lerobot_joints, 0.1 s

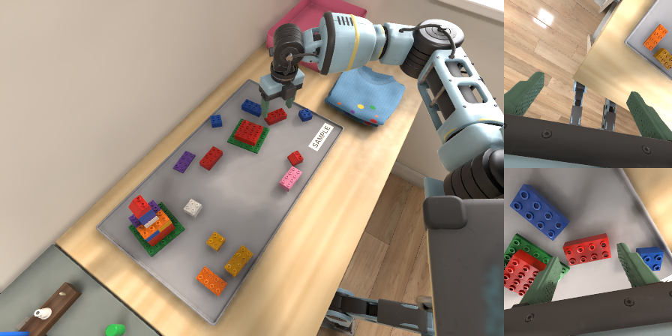R joints 127 83 -100 96 -90 85 -120, 452 -540 831, 1 0 -100, -74 -68 0, 74. L joints 143 36 -83 115 -67 100 -99, 416 133 1024, 0 0 -100, 0 -100 0, 110. Torso joints 330. Base. Camera 415 27 1431, 9 -50 -86, -97 -24 4
{"right_j1.pos": 127.3, "right_j2.pos": 83.3, "right_j3.pos": -99.6, "right_j4.pos": 96.2, "right_j5.pos": -90.1, "right_j6.pos": 85.1, "right_j7.pos": -119.6, "right_grip.pos": 68, "left_j1.pos": 142.6, "left_j2.pos": 36.5, "left_j3.pos": -82.6, "left_j4.pos": 114.5, "left_j5.pos": -66.6, "left_j6.pos": 100.4, "left_j7.pos": -98.7, "left_grip.pos": 100, "t1.pos": 330.2, "forward.pos": 0.0, "left.pos": 0.0, "turn_left.pos": 0.0}

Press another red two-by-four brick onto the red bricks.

{"right_j1.pos": 127.3, "right_j2.pos": 83.1, "right_j3.pos": -99.6, "right_j4.pos": 96.1, "right_j5.pos": -90.0, "right_j6.pos": 85.2, "right_j7.pos": -119.5, "right_grip.pos": 68, "left_j1.pos": 142.6, "left_j2.pos": 36.4, "left_j3.pos": -82.6, "left_j4.pos": 114.5, "left_j5.pos": -66.6, "left_j6.pos": 100.4, "left_j7.pos": -98.7, "left_grip.pos": 100, "t1.pos": 330.2, "forward.pos": -0.1, "left.pos": -0.1, "turn_left.pos": 0.0}
